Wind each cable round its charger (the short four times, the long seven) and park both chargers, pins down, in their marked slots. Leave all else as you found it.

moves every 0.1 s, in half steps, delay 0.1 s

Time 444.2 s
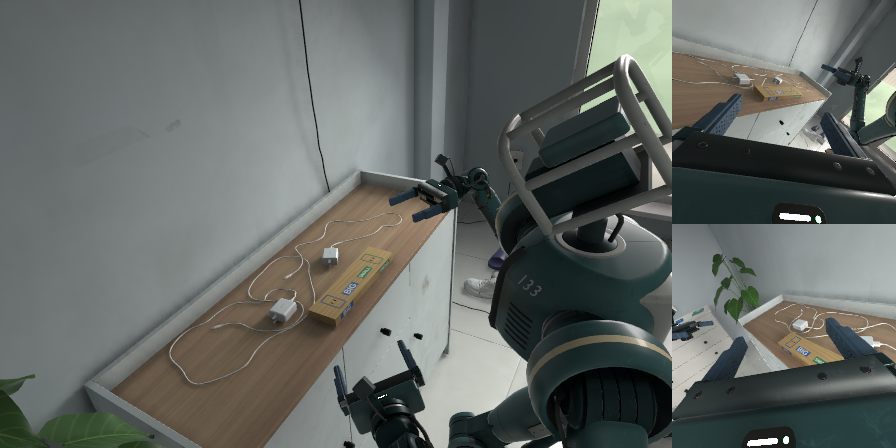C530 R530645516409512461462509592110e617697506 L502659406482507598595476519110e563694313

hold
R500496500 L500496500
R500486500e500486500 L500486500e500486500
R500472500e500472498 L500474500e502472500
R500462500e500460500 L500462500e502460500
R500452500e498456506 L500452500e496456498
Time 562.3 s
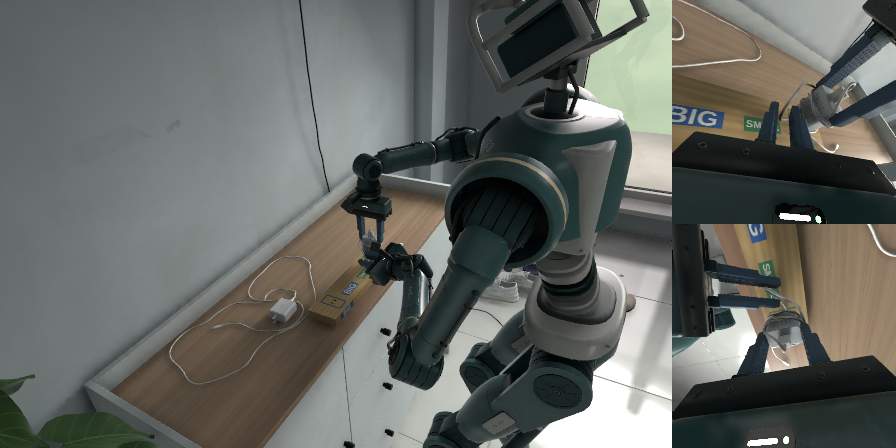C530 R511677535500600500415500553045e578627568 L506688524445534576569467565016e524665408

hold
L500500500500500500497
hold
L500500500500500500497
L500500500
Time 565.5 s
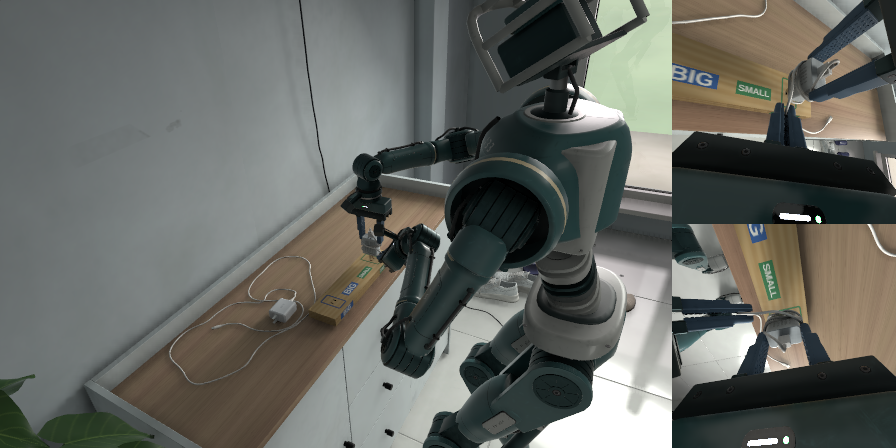C530 R511677535500600500415500553045e578627568 L518686521459564565561467572003e521664414

hold
hold
hold
hold
hold
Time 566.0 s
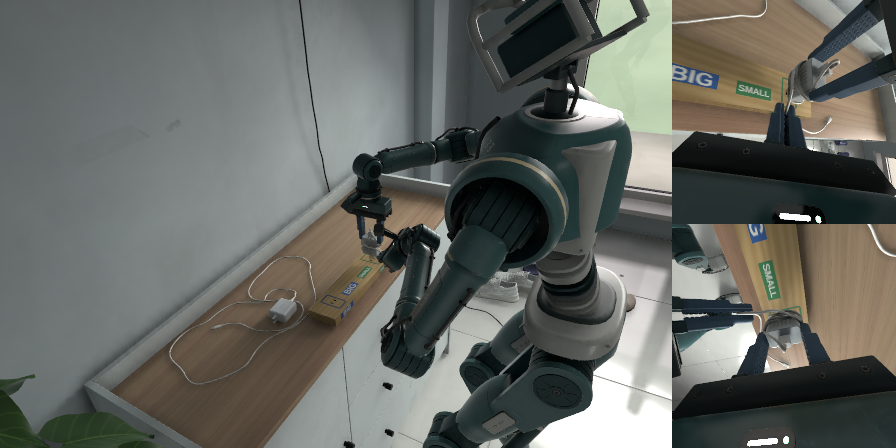C530 R511677535500600500415500553045e578627568 L518686521459564565561467572003e521664414

R500500500
R500502504 L498502502
R502506506 L496506504
R502508508500502500500 L496506506
R502508506 L498504504
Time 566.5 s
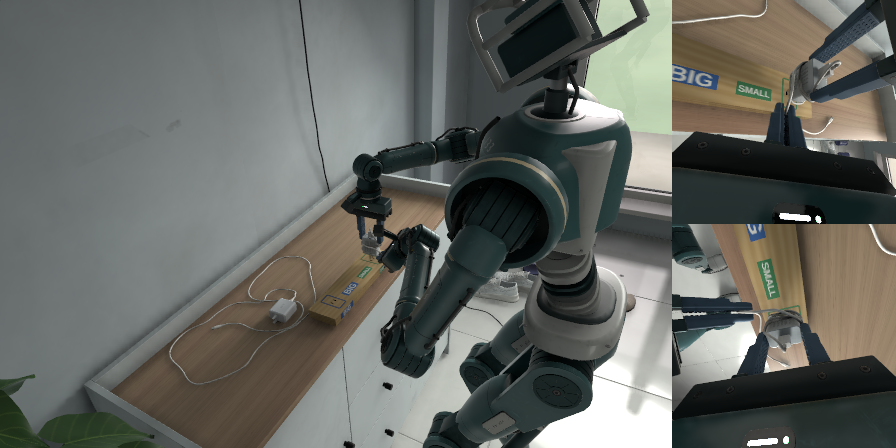C530 R511678535500600500415500553045e579627568 L517687522459564565561467572003e521664414

L500504502
R500506500
R500508500 L500502502
R500510500 L500502502
R500510500 L500502502
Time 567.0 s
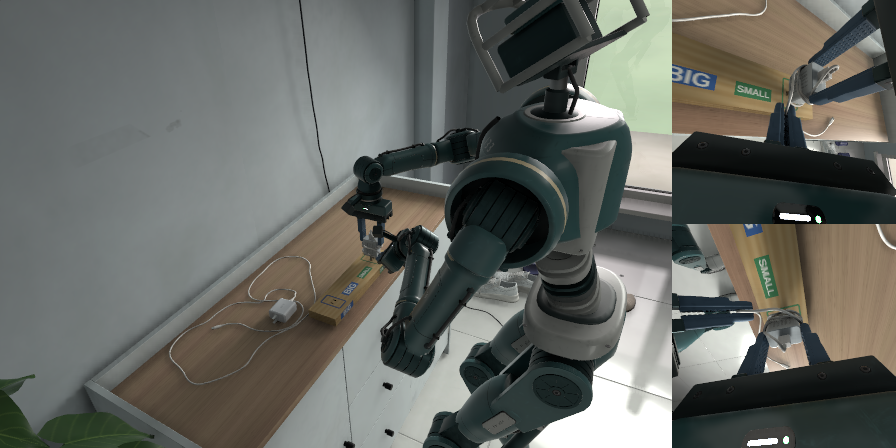C530 R512680536500600500415500553045e579628568 L517688523458564565561467572003e521664415

R500512500
R500512500 L500502502
R500510500
R500510500 L500502500
R500510498 L500502500
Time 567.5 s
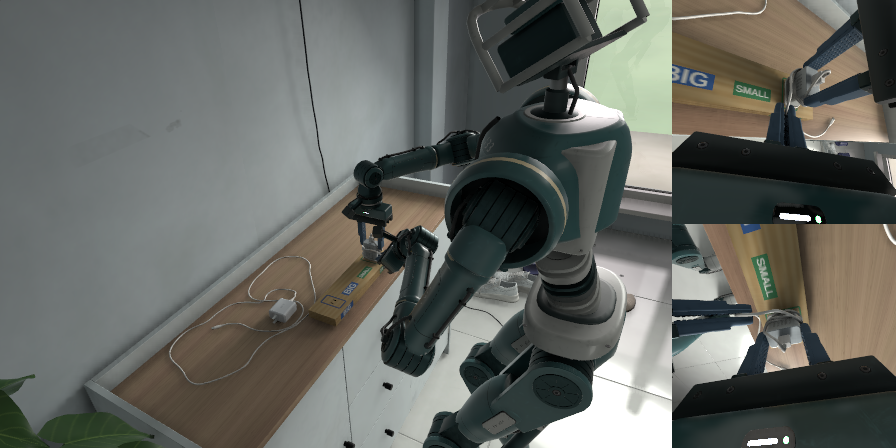C530 R511683536500600500415500553045e580629567 L517688523459564565561467572003e521664415

R500510498
hold
hold
L498500500500498500521
R502504500
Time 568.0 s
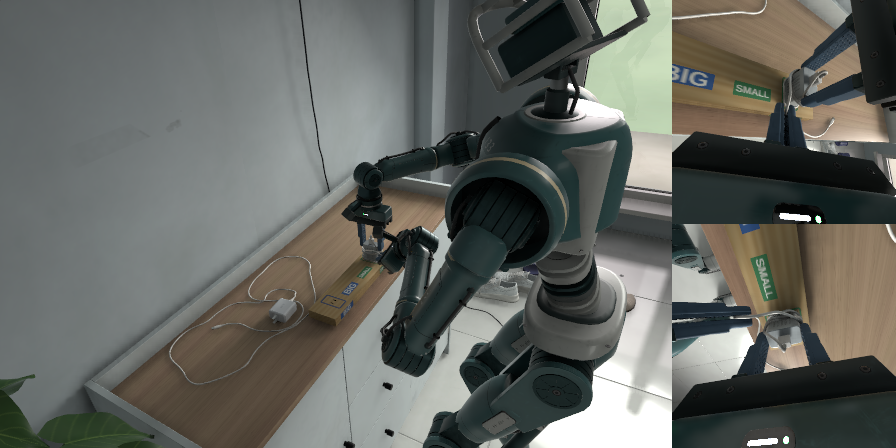C530 R511684536500600500415500553045e579630567 L517688523458564565561467572003e522664415

R502500500 L502498498500500500525
L509486485
R500500500500502500510 L520474473500502502500
R500500500500502500508 L539472476505504516500
R500498500 L551480487510508531500
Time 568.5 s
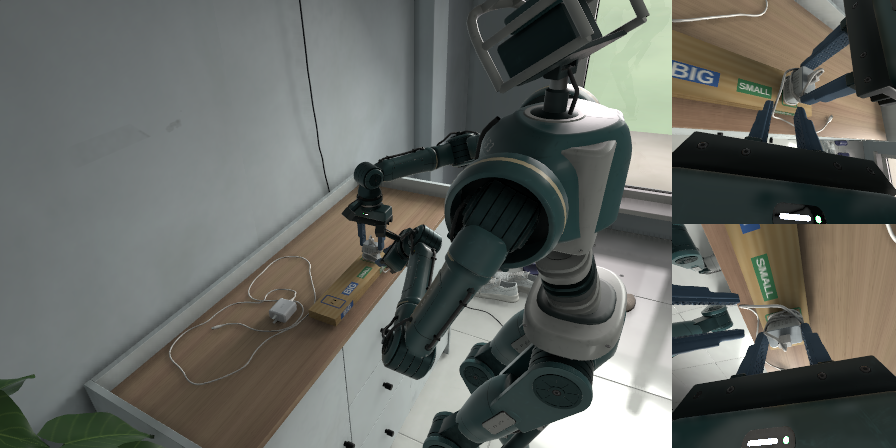C530 R511684536500600500416500554055e580630567 L520684519457563565562468571030e523664412

R500488500 L553502515515512545500
R500474500500500500513 L550526541519514555500
R500452502 L549534549519516553500
R502436506500500500487 L544530542515514545500
R511446517e507472520 L534522532512512535500
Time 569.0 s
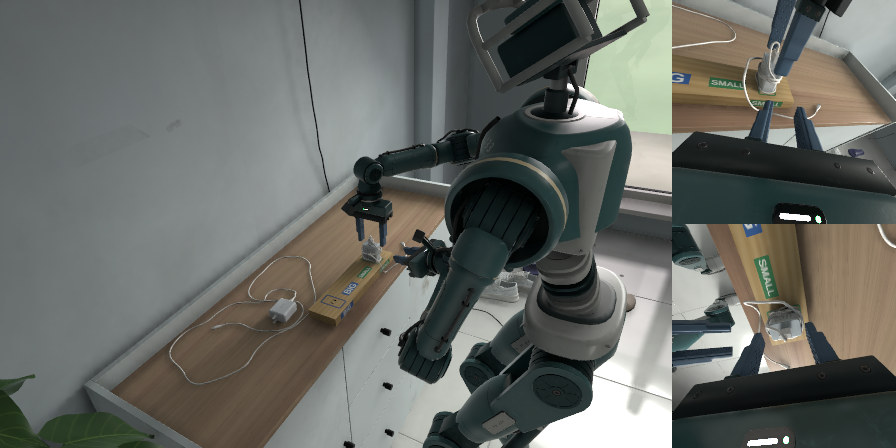C530 R512678536500600500416500554062e579628568 L533687525446534577579487560030e530667415

R522472535500498500463 L523514521509508526500
R539488554500488500500 L513506511505504514500
R554496563500474500500 L504502504
R561522555500454498500
R562550541500436498500
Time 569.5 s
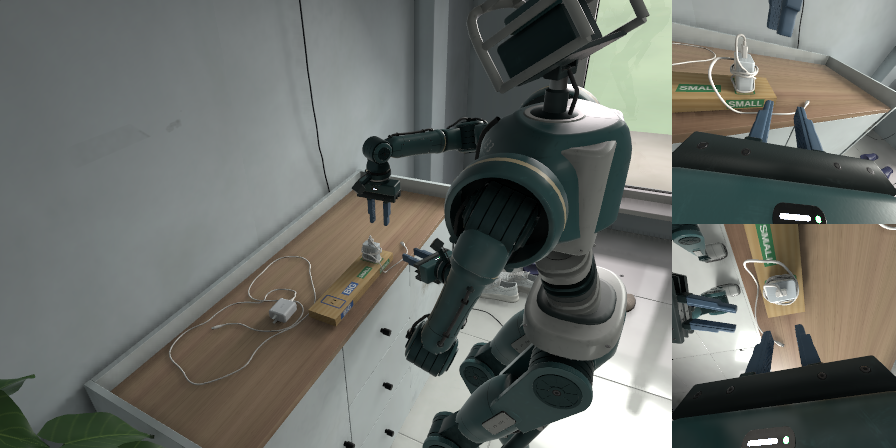C530 R520670547499600500411499546027e589623576 L538690530446517583584500555030e533668419

R556558531500432498500
R548550525500438500500
R537538518500452500500
R527528513500468500500
R512514507498484500500
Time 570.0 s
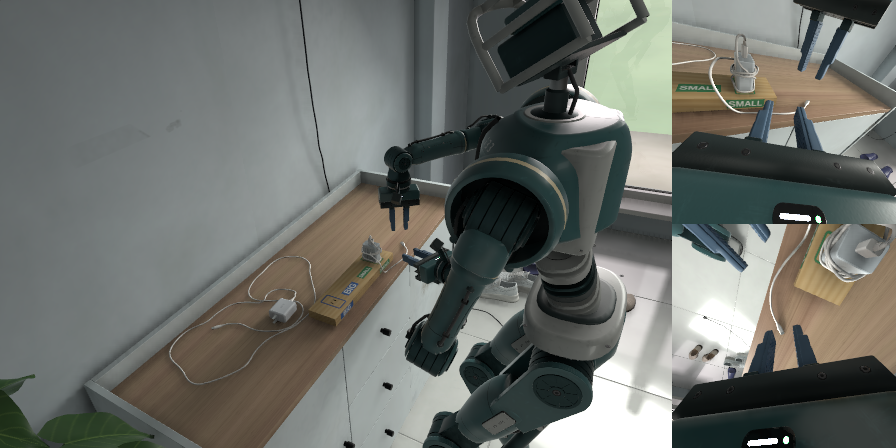C530 R533683555500600500400500492026e604624580 L538690530446517583584500555030e533668419

R504504502
hold
hold
R500512508500498500497e500496502
R503524516500496500496
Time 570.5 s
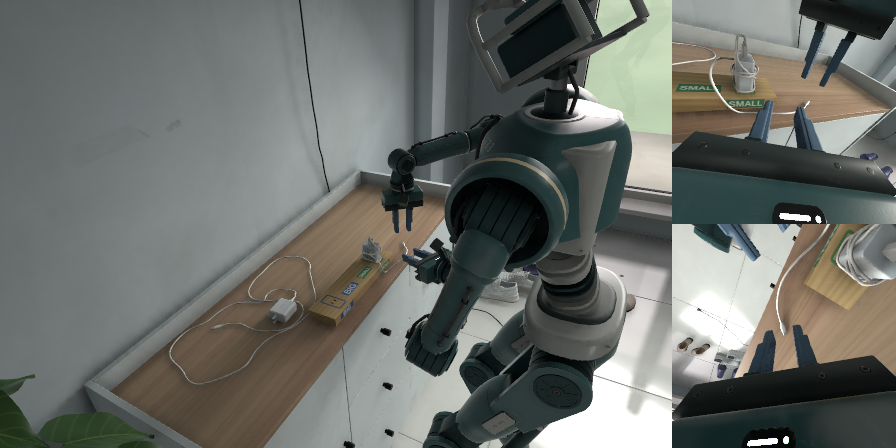C530 R535684556500600499401500485026e606624581 L538690530446517583584500555030e533668419

R505536522
R507548522500496500500
R505548516
R502542508
R500532502
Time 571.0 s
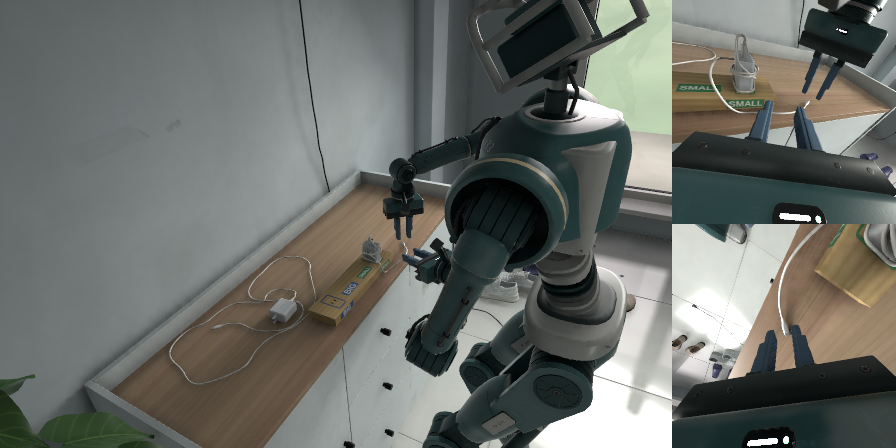C530 R536695561500600499402500482022e608626580 L538690530446517583584500555030e533669419

R500524500
R500512500
hold
hold
R498500498500500500497
R496498500500500500496
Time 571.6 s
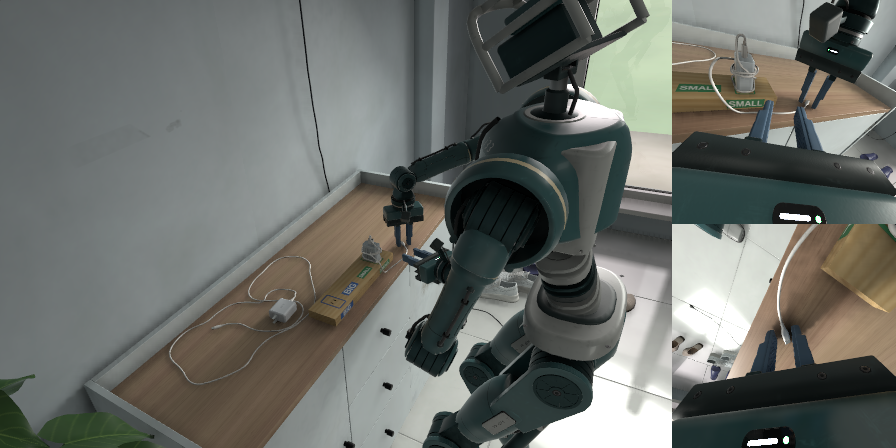C530 R536700561500600500402500482022e608628579 L538690530446517583584500555030e533669419

R498488502500508500500
R504476504500518500497
R508464508502526500500
R509456512502532500497
R509460518500536498500
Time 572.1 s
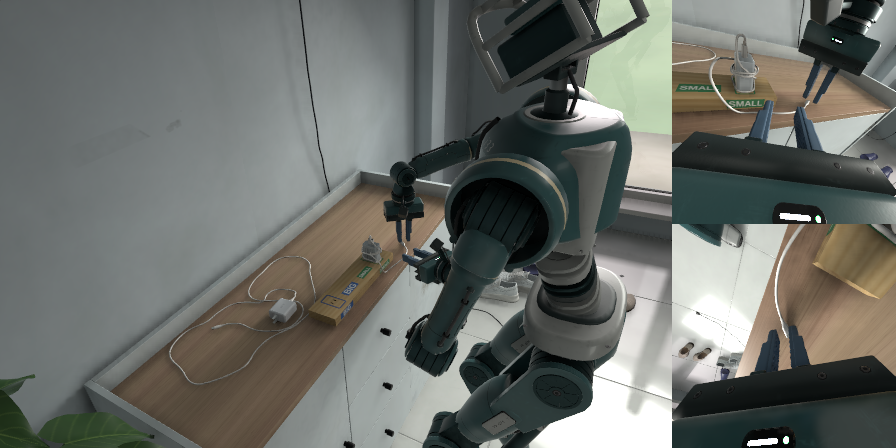C530 R537695562500600500400500493015e609627580 L538690530446517583584500555030e533669419

R509470524498536498497
R510482529500536500500e516484507
R510490535500536500497
R507496546500532500500
R501498552500526500500
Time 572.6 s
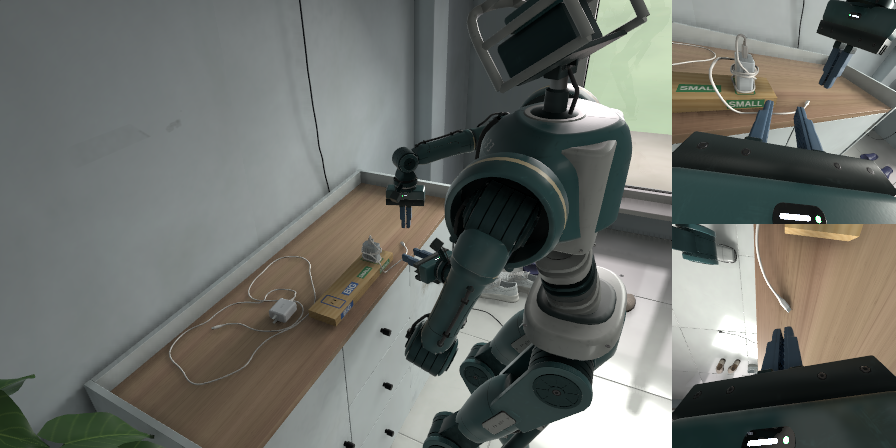C530 R540688570500600500405500530000e613623582 L538690530446517583584500555030e533668419

R495498550500518500500
R493500544500510500500
R494502534
R495500522
R497500512
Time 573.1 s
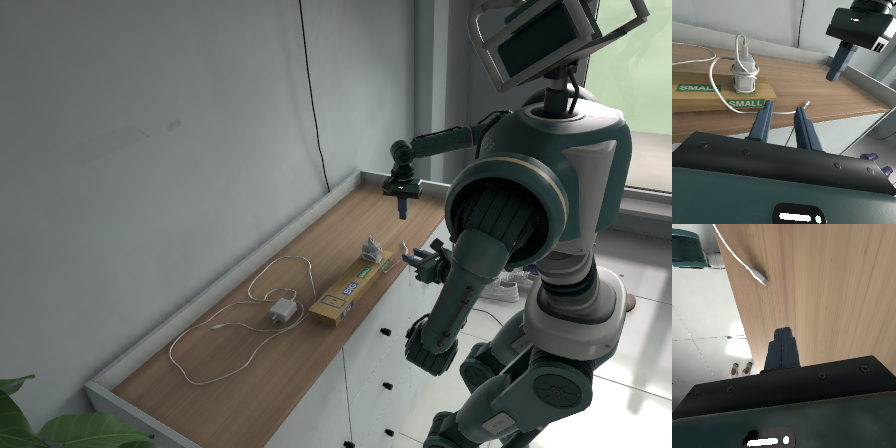C530 R539688581500600499409500541000e613622582 L538690530446517583584500555030e533668419

R498500504
hold
hold
R499502482500488500524
R496506464500472500500
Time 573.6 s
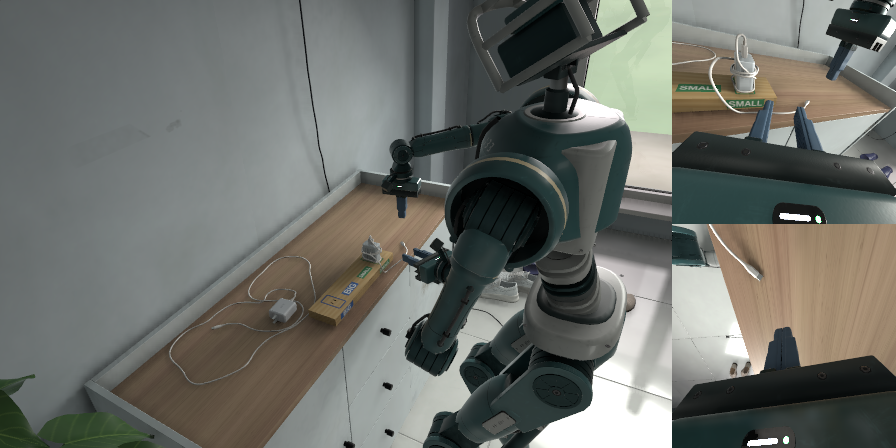C530 R538688582500600500408500540000e613622582 L538690530446517583584500555030e533668419

R495510446500458500500
R492512434500448500500
R492514430500442500500
R492518434500444500497e480508495
R495532450500460500500e484512493
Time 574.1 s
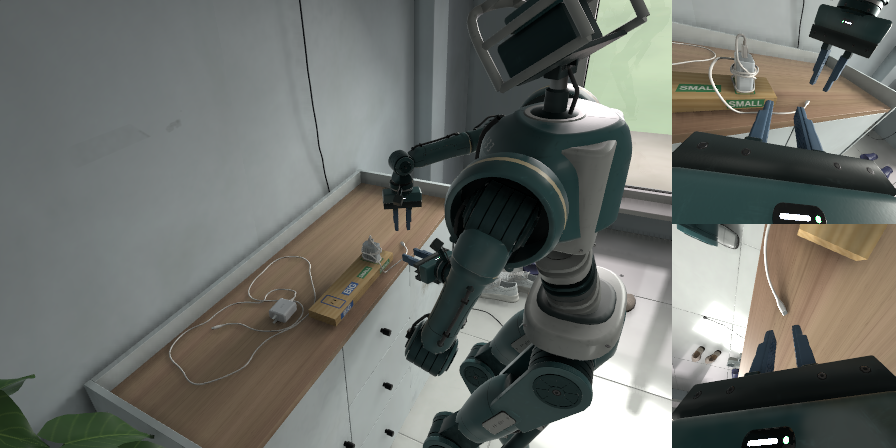C530 R536691566500600500400500496024e610624581 L538690530446517583584500555030e533668419

R499542474500480500500e490514493
R499540490498492500500
R500530498500498500497
R500516500500500500496
hold
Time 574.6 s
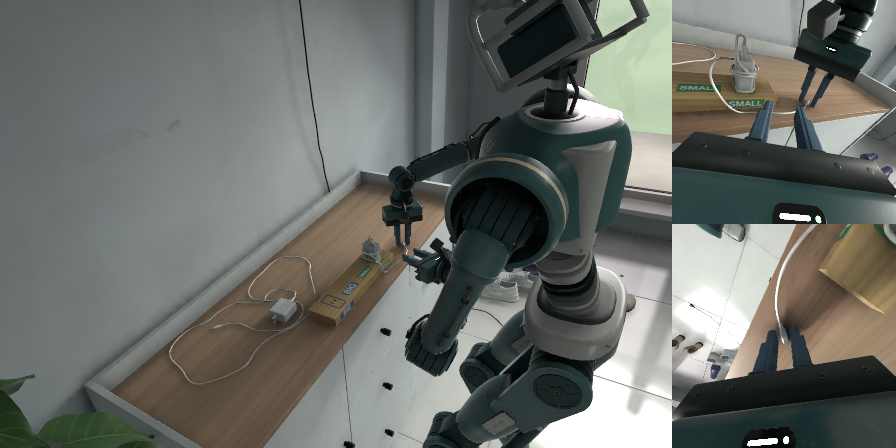C530 R536700561500600500402500481017e607628579 L538690530446517583584500555030e533668419

R500498500500500500497
hold
R500500500500500500497
hold
R500500500500500500497
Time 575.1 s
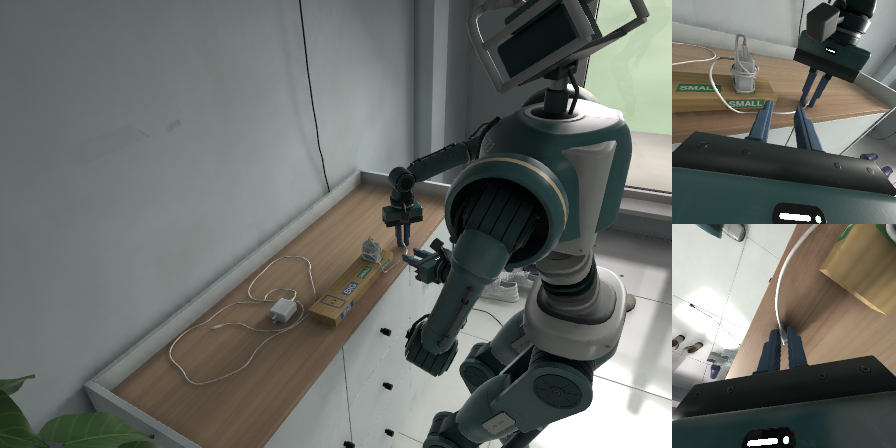C530 R536700561500600500402500481011e607628579 L538690530446517583584500555030e533668419

hold
hold
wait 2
R502488504500510500496
R504474506500518500500
R506462508500526500500
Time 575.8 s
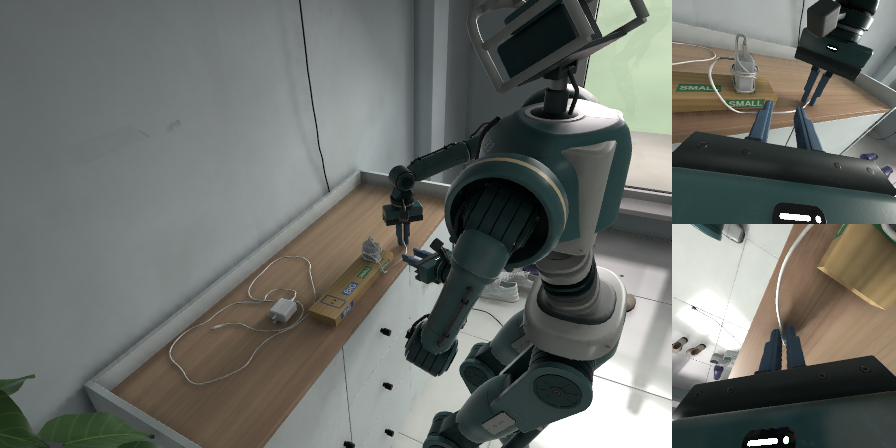C530 R536698561500600500401500486008e607628579 L538690530446517583584500555030e533668419

R509456512500532500509
R511460517500536500500
R511470521500536500500
R510482529500536500509
R508490536500536500500
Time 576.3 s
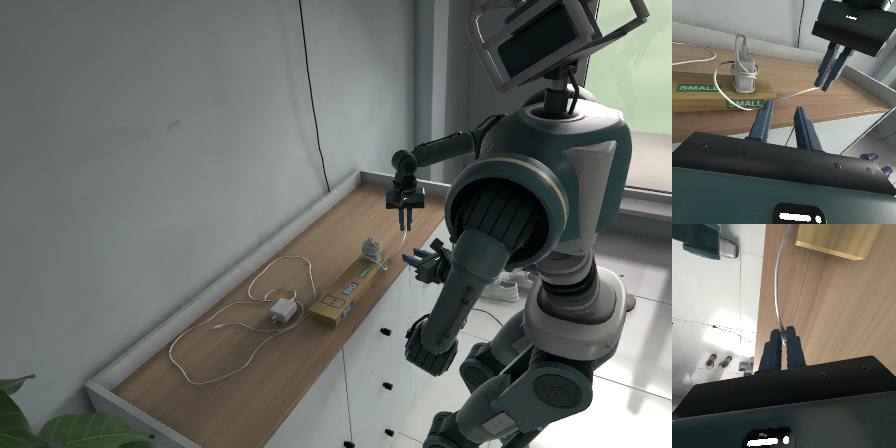C530 R539689566500600500401500517009e611624581 L538690530446517583584500555030e533668419

R506496544500532500500
R501498552500526500500
R495500552500518500500
R493500544500508500500
R494500534502504500500
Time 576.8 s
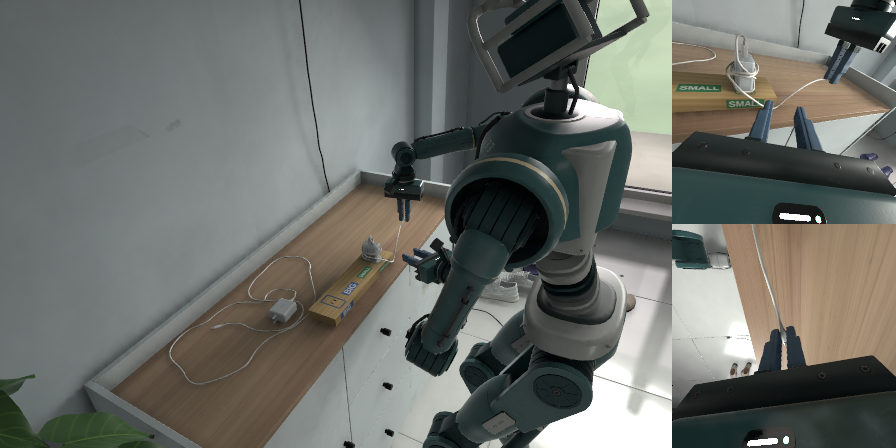C530 R539688578500600499408500540009e614623582 L538690530446517583584500555030e533668419

R495500524
R497500512
hold
hold
hold
R493500510500496500500
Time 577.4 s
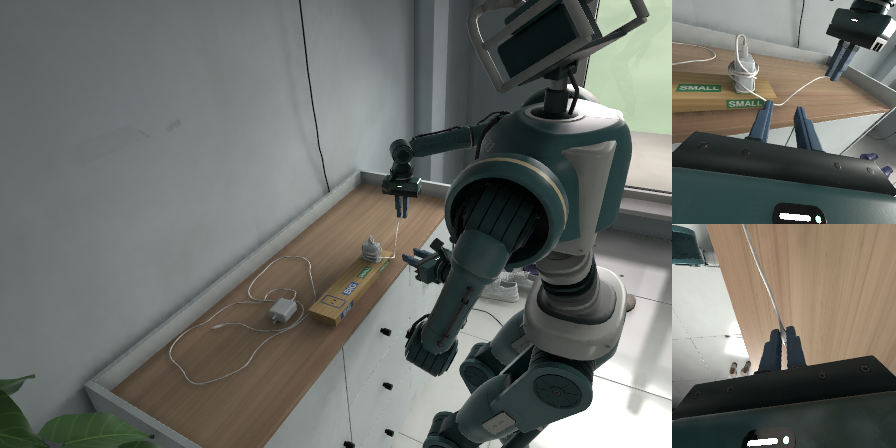C530 R538688583500600500409500541009e613622582 L538690530446517583584500555030e533668419

R483502521500488500500
R474502532500482500500e472494500
R468502538500478500500
R460500534500476500500
R456504529500474500500
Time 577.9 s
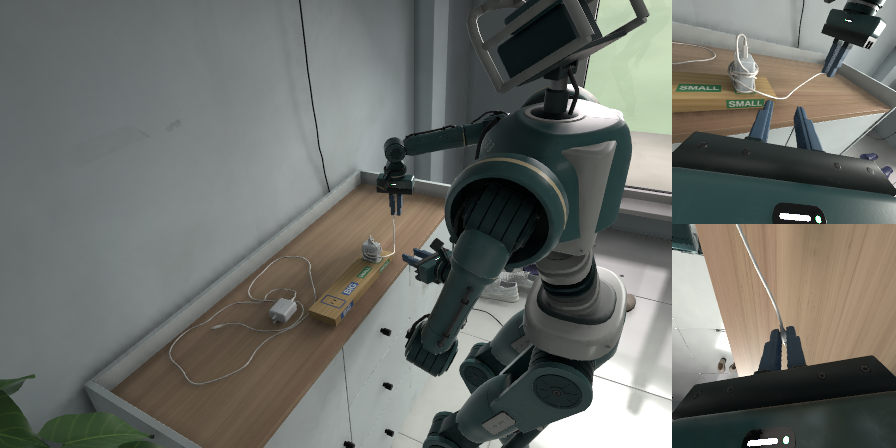C530 R533688589500600500404500529009e607622581 L538690530446517582584500555030e533668419

R451506525500474500500
R449506521502474500500
R447508515502474500500
R447512511500474502500
R448516509500476502500
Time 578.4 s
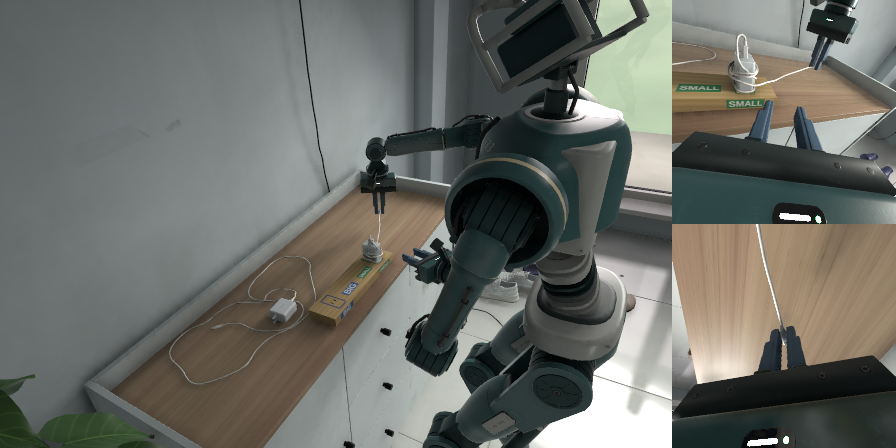C530 R520690595500600500400500505009e592623577 L538690530446517582584500555030e533668419

R452518507502478500500
R464526502502484500500
R480532497500490500500
R492530496
R496522498500498502500
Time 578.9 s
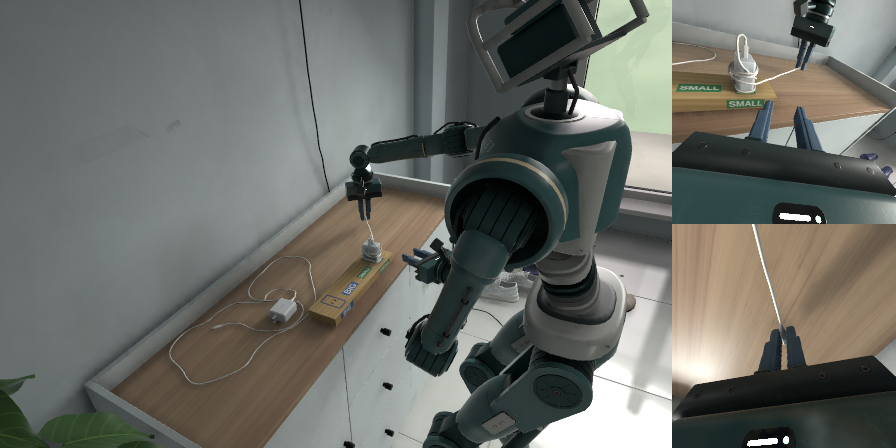C530 R509696596500600500401500488009e577624569 L538690530446517582584500555030e533668419

hold
hold
R500500500
hold
R500500500500500498521
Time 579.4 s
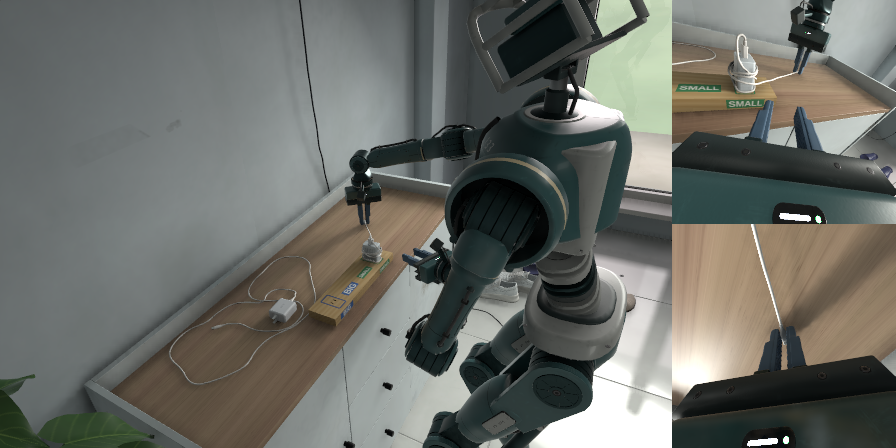C530 R509699596499600500401499487009e576625568 L538690530446517583584500555030e533668419

hold
hold
hold
hold
R500496500
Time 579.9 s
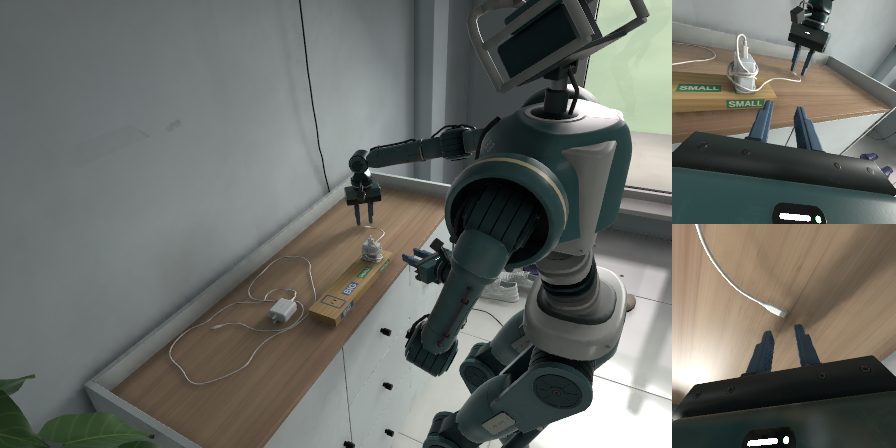C530 R509699596500600500401500487030e575625567 L538690530446517583584500555030e533668419

R500490500
R500472500
R500452500
R500426502e522464527
R500418500
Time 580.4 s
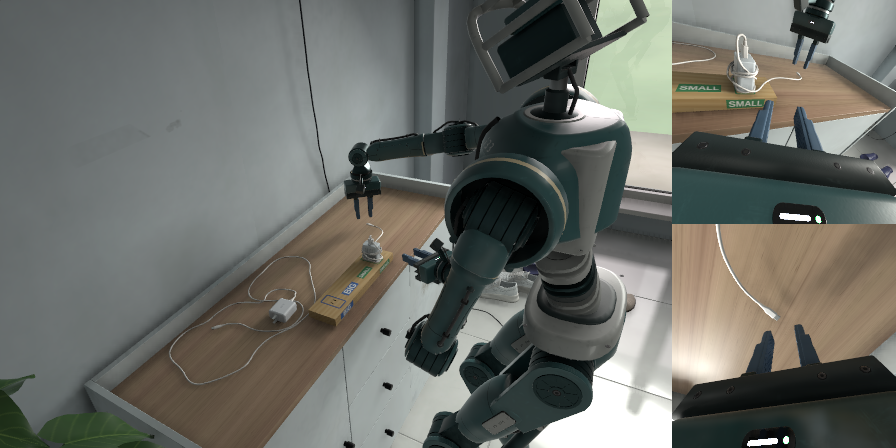C530 R509691595500600500401500487030e578623570 L538690530446517583584500555030e533668419

R502444500500500500500
hold
hold
hold
hold
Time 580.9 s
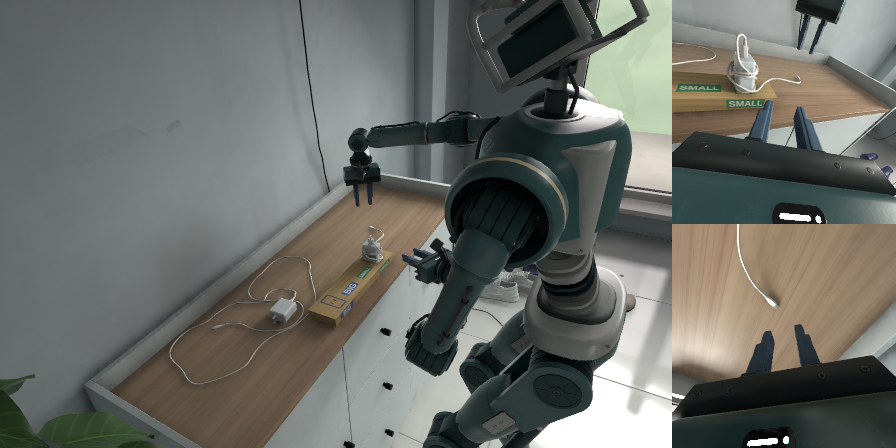C530 R509681596500600500401500487030e580618573 L538690530446517583584500555030e533668419

hold
hold
hold
hold
hold
